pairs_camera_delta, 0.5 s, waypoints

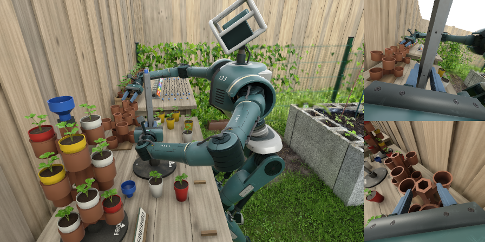R -355 -138 1365, -38 81 -45, -89 -17 43, 62. L -136 14 920, -5 -42 91, 100 -4 4, 27. Base. Camera 611, -2 -91 -41

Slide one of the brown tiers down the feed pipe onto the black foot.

R: position x=-11 y=+25 z=-14 rotation rx=+0.2 ry=-0.2 rz=+0.4 grip=-32 | L: position x=+1 y=+31 z=+15 rotation rx=+0.1 ry=+0.3 rz=-0.1 grip=-9 | base forward=+0 left=+0 turn_left=+0.0
